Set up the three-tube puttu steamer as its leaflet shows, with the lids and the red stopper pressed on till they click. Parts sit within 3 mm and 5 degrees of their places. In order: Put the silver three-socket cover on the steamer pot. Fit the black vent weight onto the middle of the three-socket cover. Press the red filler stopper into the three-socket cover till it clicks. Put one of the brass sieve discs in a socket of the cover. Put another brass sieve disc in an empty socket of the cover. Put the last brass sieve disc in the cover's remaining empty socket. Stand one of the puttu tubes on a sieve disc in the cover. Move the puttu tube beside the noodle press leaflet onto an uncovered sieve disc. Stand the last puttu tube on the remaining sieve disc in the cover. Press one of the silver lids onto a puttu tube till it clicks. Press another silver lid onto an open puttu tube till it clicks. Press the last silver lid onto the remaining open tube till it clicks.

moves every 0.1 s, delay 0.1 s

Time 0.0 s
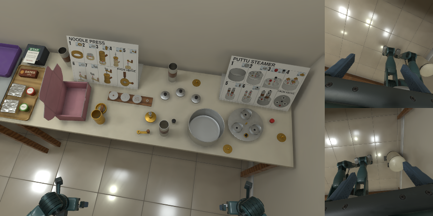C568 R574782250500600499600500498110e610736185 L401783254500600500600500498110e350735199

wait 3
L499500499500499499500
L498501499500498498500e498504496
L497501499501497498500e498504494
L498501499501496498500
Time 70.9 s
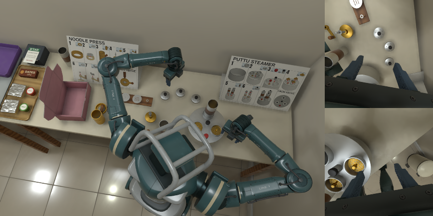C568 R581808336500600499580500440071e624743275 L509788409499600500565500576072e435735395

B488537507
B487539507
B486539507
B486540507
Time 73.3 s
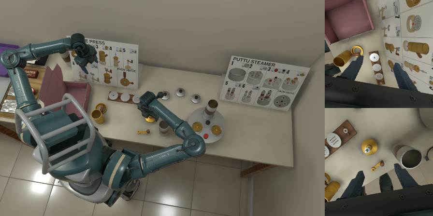C568 R480808363500600499586499450071e529743308 L400788427499600500555500583072e327736405

B494517503
B495514503
B496511502
B498509501
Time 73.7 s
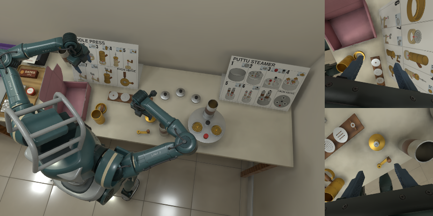C568 R471808365500600499587499451071e521743310 L391788428499600500555500584072e318736405

B498506501
B499503501
hold
hold
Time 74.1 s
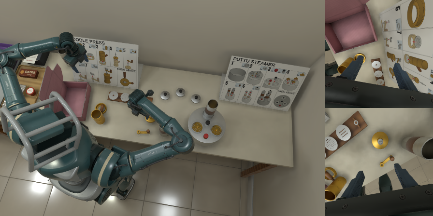C568 R467808366500600499587499451071e518743311 L387788429499600500554500584072e315736405

hold
hold
hold
R511496496 L492499506500492500500
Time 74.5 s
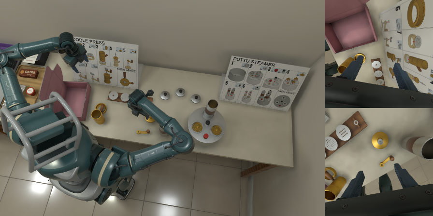C568 R467808365500600499587499451071e518743311 L387788429499600500554500584072e315735405

R524492491 L485498513500484501500
R537488485 L480498519500477501500
R545487482 L480498522500472502500
R550490481 L480499524500468502500
